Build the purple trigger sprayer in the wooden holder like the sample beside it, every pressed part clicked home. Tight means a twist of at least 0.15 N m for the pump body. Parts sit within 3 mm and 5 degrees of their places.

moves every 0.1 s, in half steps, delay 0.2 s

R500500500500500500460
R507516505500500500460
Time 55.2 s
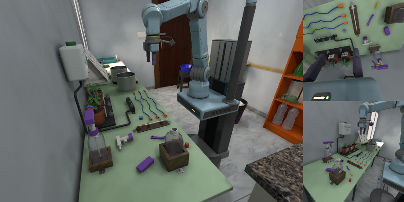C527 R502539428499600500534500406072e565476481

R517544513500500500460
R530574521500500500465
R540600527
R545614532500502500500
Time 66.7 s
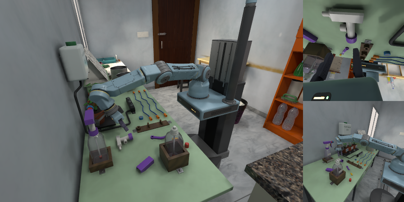C527 R460612399538592502454517587051e512554437

R484520493516516511500
R491520496512512508500e474564523
R496516499507508505500e479546520
Re490522512
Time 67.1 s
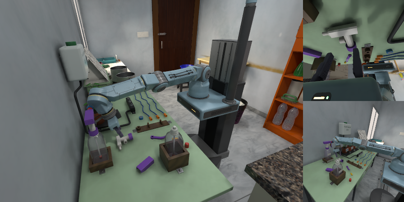C527 R457616397531595510465501594051e506569441

R502504498500500500500
hold
hold
R498504500e520468478
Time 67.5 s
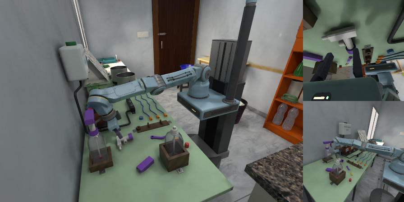C527 R456616398530595510467500594051e505571443

R503506506e541432458
R514510508500498500500e546424455
R520510508
R516508509
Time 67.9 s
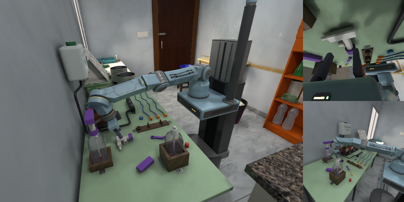C527 R457617399530595511467500594051e511561437

R507514503502498500500
R498526490502496500500
R499538484
R508552486
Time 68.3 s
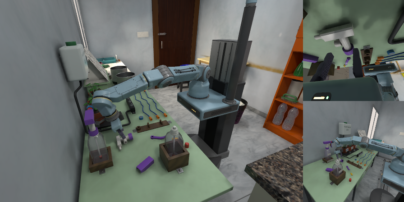C527 R459619400528595511465499594051e513559435

R513562493
R522570496
R494508491502500500500 B500500500
hold
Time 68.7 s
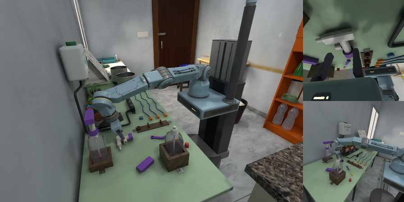C527 R458620400527596510465500594051e513560435

hold
hold
hold
R496502499500500500500
R497498505
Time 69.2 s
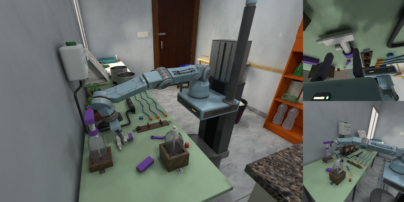C527 R457620400526596510466500594051e512560435

R500494510
R502492512
hold
hold
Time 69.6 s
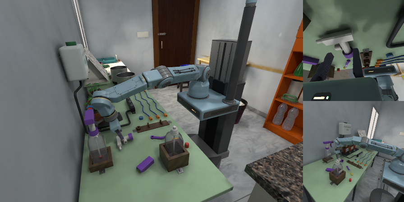C527 R457619401526596510466500594051e514555435

hold
hold
R500500500500500500504
hold
R498492500
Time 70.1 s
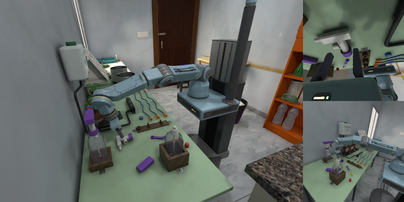C527 R456619401526596510466500594051e514555435

R489468498
R483446497
R484446499
R487458498
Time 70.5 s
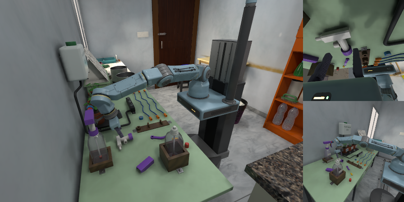C527 R455614401526596510466500594055e511556437

R494480499
hold
hold
hold
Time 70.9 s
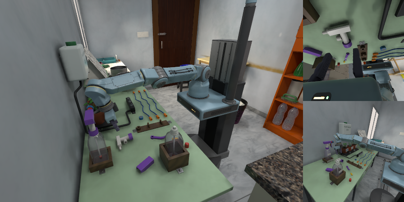C527 R453607401526596510466500594055e507559441

hold
R509514502500500500496
R520528506502500498500
R526536495501498496500
R523548481503498495500
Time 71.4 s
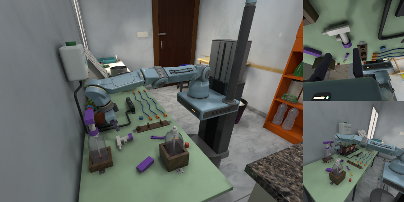C527 R454609401527596510466500594052e511555438

R516554479
R508552486
R505554495
R512560498
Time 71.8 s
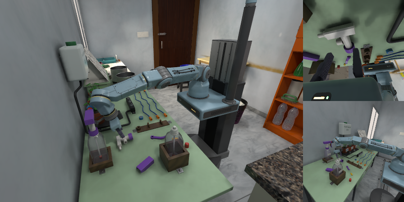C527 R458617399528595511465499594051e512560436

R518566499
R495508493502500500500 B500500500
hold
hold
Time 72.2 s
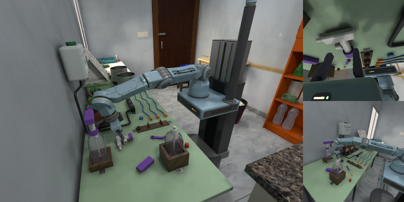C527 R457620400527596510466500594051e512560436

hold
hold
R498504498
R496500503
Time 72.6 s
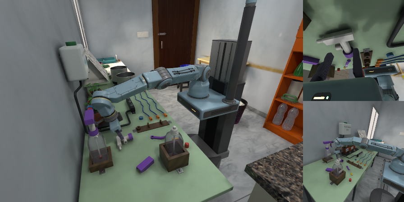C527 R457619400527596510466500594051e512560436

R500496508500500500500
R500494512
hold
R498498502
